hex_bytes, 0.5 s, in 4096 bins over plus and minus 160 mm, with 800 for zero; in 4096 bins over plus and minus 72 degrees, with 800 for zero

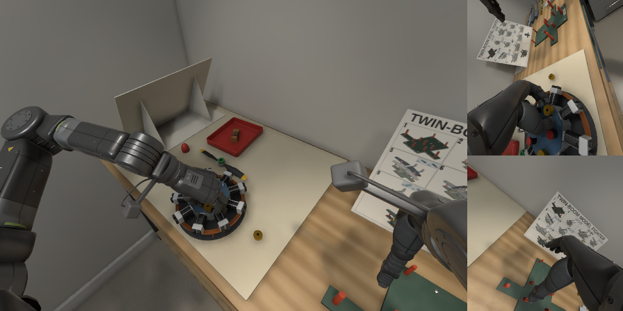R 216 324 136, 0 100 0, 67 0 74, 96, tips 15 -12 123, 21 106 124, 4 106 125, -13 107 122, -28 104 102. L -103 460 310, 1 97 23, -97 -4 22, 29, tips 15 -24 124, 24 -69 126, 6 -68 125, -10 -40 63, -21 -39 57. Base. Camera 1398, -5 68 73, 100 8 0

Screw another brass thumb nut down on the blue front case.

7F98038038008008000008008008008008008008008008008008008008008008007FD7EA7FE71980135DD5E8047C18018018637F980086A8018078078127FD801812800800800
